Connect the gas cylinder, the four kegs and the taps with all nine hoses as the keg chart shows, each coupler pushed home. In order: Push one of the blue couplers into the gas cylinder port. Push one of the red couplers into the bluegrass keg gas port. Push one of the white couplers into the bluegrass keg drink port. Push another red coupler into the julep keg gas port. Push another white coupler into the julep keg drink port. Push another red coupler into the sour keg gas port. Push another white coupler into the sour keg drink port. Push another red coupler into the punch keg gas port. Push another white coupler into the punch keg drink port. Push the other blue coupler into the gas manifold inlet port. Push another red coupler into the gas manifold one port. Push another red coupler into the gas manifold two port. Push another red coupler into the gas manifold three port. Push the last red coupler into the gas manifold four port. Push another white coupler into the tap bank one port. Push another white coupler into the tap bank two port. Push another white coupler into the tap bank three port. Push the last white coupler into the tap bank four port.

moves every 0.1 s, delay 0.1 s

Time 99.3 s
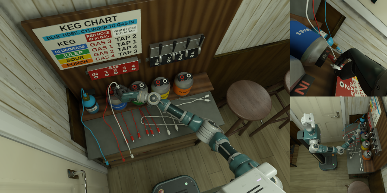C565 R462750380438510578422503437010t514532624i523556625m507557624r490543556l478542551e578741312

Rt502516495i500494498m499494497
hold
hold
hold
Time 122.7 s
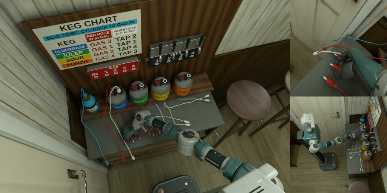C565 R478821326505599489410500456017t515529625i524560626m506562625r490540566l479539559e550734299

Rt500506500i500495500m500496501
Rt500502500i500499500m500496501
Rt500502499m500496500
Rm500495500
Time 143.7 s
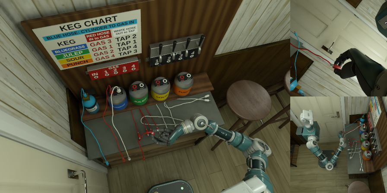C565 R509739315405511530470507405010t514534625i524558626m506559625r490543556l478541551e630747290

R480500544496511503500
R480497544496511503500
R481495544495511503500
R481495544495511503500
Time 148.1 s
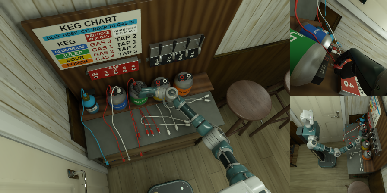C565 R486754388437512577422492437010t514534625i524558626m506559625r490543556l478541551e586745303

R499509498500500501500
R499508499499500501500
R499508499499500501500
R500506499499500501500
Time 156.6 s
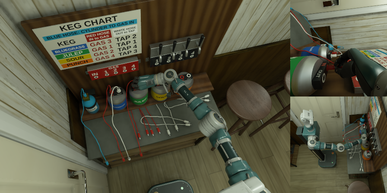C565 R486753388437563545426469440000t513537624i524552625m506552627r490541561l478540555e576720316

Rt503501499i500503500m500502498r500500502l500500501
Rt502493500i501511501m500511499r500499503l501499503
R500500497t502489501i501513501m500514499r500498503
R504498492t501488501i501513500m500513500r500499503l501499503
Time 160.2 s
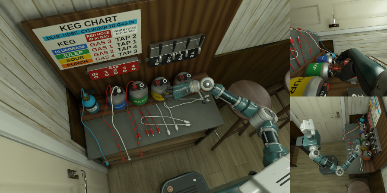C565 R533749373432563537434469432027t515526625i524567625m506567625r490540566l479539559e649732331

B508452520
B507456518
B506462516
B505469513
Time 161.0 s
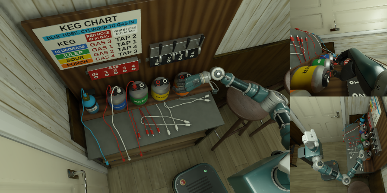C565 R546749382429563531440469427027t515526625i524567625m506567625r490540566l479539559e663732348

hold
hold
hold
hold
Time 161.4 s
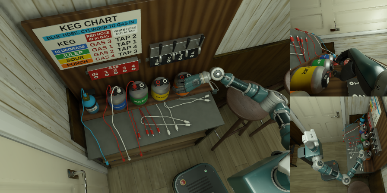C565 R545749381429563532440469427027t515526625i524567625m506567625r490540566l479539559e663732348

hold
hold
R509499495501495500500
R519499492502490500500
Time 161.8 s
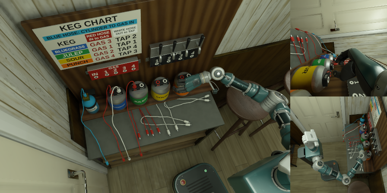C565 R546749381429563531440469426027t515526625i524567625m506567625r490540566l479539559e664732348

R530500491503485500500
R534500490503482499500
R536500489503481499500
R536500489504481498500
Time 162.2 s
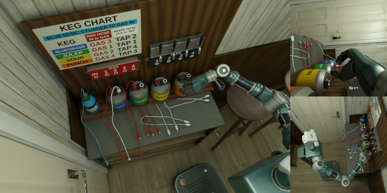C565 R560749377424563516460473412027t515526625i524567625m506567625r490540566l479539559e670731347

R537501490504481497500
R537500491504481496500
R538500491503481494500
R539500493504481493500
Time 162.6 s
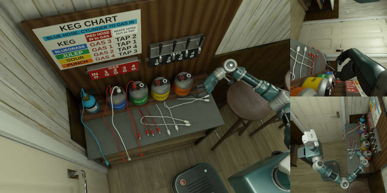C565 R576749372425566499483479404027t515526625i524567625m506567625r490540566l479539559e675728347

R539501495504482491500
R539502497505484489500
R537502500505487486500
R534503504506490484500
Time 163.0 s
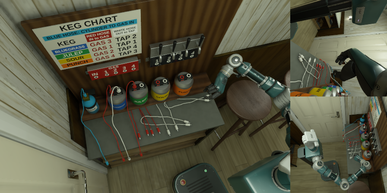C565 R592750371437576488503486401027t515526625i524567625m506567625r490540566l479539559e678722348

R527504508506495482500
R520504512506500481500
R514505514506503481500
R510508514507505481500
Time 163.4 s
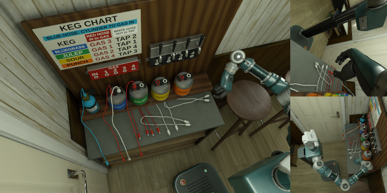C565 R603753376458591493502493400027t515526625i524567625m506567625r490540566l479539559e677717351

R509514515507506482500
R508521515507507482500
R507533515506507483500
R506543514506506484500
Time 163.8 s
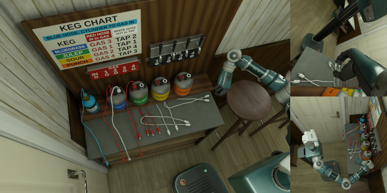C565 R607760382479598502494501400027t515526625i524567625m506567625r490540566l479539559e673715353

R505550512505504487500
R503552510505503490500
R502554507504503493500
R501554506503503494500
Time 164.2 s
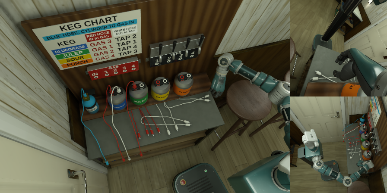C565 R609781388497600509489509401027t515526625i524567625m506567625r490540566l479539559e665721353

R501554504502502495500
R499551503502501497500
R499543502502500498500
R499532501
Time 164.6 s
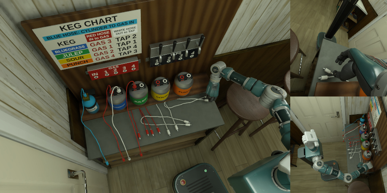C565 R610805390504599511487511402027t515526625i524567625m506567625r490540566l479539559e656728351

R499517500
R500506498
hold
hold
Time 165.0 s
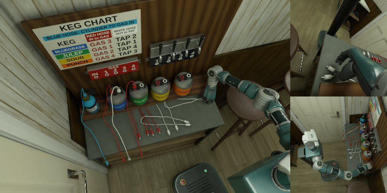C565 R610809391504599512487512402027t515526625i524567625m506567625r490540566l479539559e653730351

R505503498
R511508498
R515512498500500499500
R514512497
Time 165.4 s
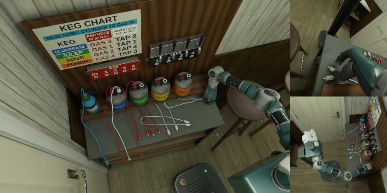C565 R613812390504599512487512402027t515526625i524567625m506567625r490540566l479539559e655731350

R512513497
R510514497
R505514498
R498513498
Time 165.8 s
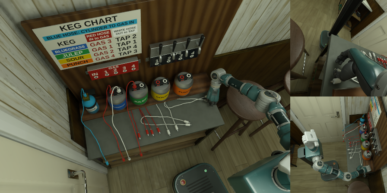C565 R618818390505599512487512402027t515526625i524567625m506567625r490540566l479539559e655733349

R490508499
R484503500
R482505501
R484507501
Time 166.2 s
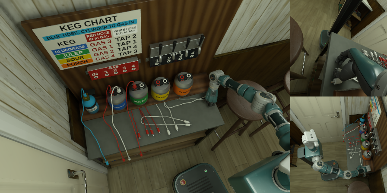C565 R614820390505599511487512402025t515526625i524565625m506566625r490540566l479539559e647734349

R490507500i500503501m500502501
Ri500504501m500503501
Ri500506502m500504502
hold
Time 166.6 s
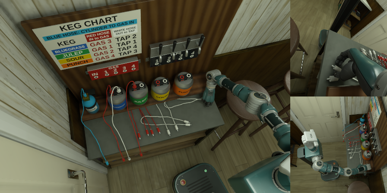C565 R611820391505599511487511401024t515526625i524564624m506565624r490540566l479539559e643734348

Ri500507502m499505502
hold
Ri500508502m500505502
Rm500505503
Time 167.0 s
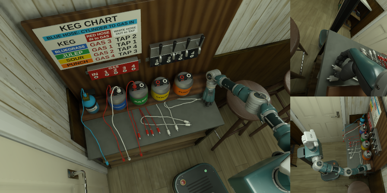C565 R612820391505599511487511401024t515526625i524565625m506566624r490540566l479539559e643734348

Ri500508502m500505503
Ri500509502m500506503
hold
Ri500509502
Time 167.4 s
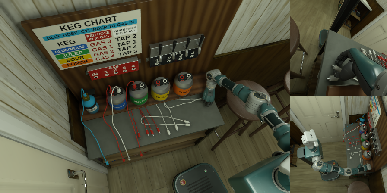C565 R611820391505599511487511401025t515526625i523565625m506566625r490540566l479539559e643734349

R496507497i500510502
R493505497m500506503
R491504498501500500500i500510502
R492504498m500506503
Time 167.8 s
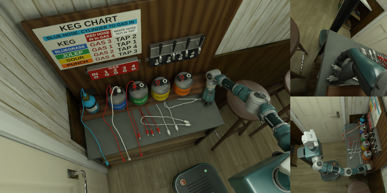C565 R610820391505599511487511401027t515526625i523568625m506567625r490540566l479539559e641733349

hold
Ri501507501m500506502
hold
Rt500505500i501498501m500497501
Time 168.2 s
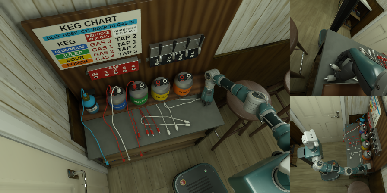C565 R609820391505599511488511401027t515526625i524569626m506568626r490540566l479539559e641733349

Ri500495500m500495500
Rt500505500i500494500m500494500
Rt500505500i499492500m500494500
Rt500505500m500494500
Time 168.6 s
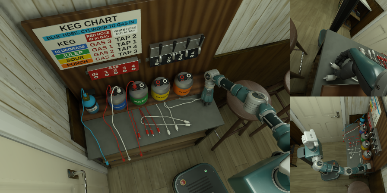C565 R609820390505599510488511401017t515531625i525565626m506562626r490540566l479539559e640734348

R500505500t500505499i499492499m500494499
R500505500502500500500t500500499i499490499m500499499
Rt500502499i499494499m500498499
Rt501514496i498492497m500493497r500501499l500500499
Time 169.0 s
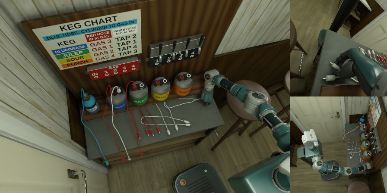C565 R609820390505599511488511401013t515532624i524560627m506559626r490540566l479539559e641734348

Rt503526491i497489495m499488495r500500497l500500497
Rt504531487i497486494m499486493l501500497
R501504500r500500497
Rt504529488r500500497l501501498
